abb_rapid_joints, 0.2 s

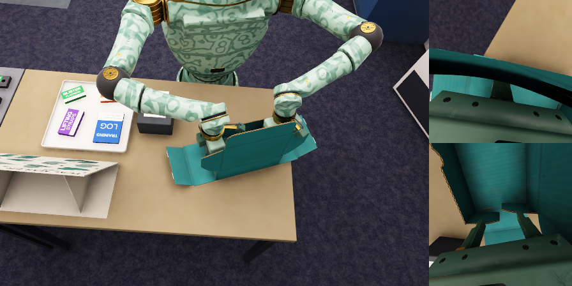R joints 103 28 -91 95 121 -106 2, 541 -109 842, 0 0 -100, 99 15 0, 69. L joints 117 29 -112 105 103 -83 107, 563 123 840, 29 3 -96, 9 -100 -1, 0. Torso joints 197. Base. Camera 971 -241 1745, -44 15 -88, 20 98 6
T_ROB_R: MoveAbsJ [102.9,28.1,-91.4,94.8,121.3,-105.9,1.6], vmax, fine, tool0;
T_ROB_R: g_MoveTo 69.1;
T_ROB_L: MoveAbsJ [117.3,29.2,-111.8,104.9,102.9,-82.6,107.0], vmax, fine, tool0;
T_ROB_L: g_MoveTo 0.0;
Set_torso [196.9];
Set_base [0.0,0.0,0.0];

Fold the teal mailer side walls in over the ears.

T_ROB_R: MoveAbsJ [102.2,28.7,-91.6,95.9,119.7,-104.5,3.1], vmax, fine, tool0;
T_ROB_R: g_MoveTo 69.9;
T_ROB_L: MoveAbsJ [118.2,29.5,-111.5,105.1,104.7,-83.2,106.4], vmax, fine, tool0;
Set_torso [195.6];
Set_base [-0.1,0.1,0.0];
